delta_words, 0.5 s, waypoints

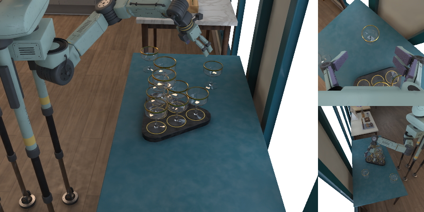R 175 682 1341, 41 84 35, 64 0 -77, 114. Base. Camera 933, 0 60 80, 100 -1 0

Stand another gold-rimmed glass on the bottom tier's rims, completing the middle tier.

R right 85 down 69 away 72 cw 22 B500500500
